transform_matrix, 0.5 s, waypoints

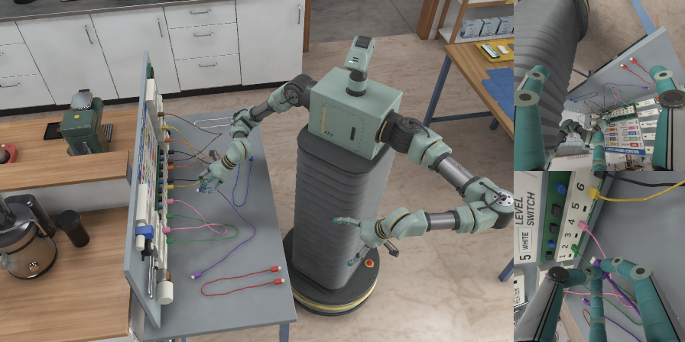R 437 -413 154, 57 -43 -70, -42 58 -70, 5, tips 0 -4 140, 13 3 144, -14 3 144. L 383 231 286, -2 -53 -85, 88 39 -27, 142, tips 0 82 147, 71 -41 147, -71 -41 147. Base. Camera 1164 479 1491, -51 -43 -74, -61 79 -4
right matrix: -0.702 -0.423 0.573 0.437 -0.697 0.575 -0.428 -0.413 -0.148 -0.700 -0.699 0.154; gripper: 0.005; thumb: 0.000 -0.004 0.140; index: 0.013 0.003 0.144; middle: -0.014 0.003 0.144
left matrix: -0.474 0.880 -0.023 0.383 0.752 0.391 -0.530 0.231 -0.458 -0.269 -0.847 0.286; gripper: 0.142; thumb: 0.000 0.082 0.147; index: 0.071 -0.041 0.147; middle: -0.071 -0.041 0.147
base: 0.000 0.000 0.000

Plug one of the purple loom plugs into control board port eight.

right matrix: -0.726 -0.401 0.559 0.425 -0.680 0.543 -0.493 -0.549 -0.106 -0.738 -0.667 0.133; gripper: 0.015; thumb: 0.000 0.002 0.137; index: -0.022 -0.007 0.116; middle: 0.021 -0.007 0.117
left matrix: -0.474 0.880 -0.023 0.383 0.752 0.391 -0.530 0.230 -0.458 -0.268 -0.848 0.286
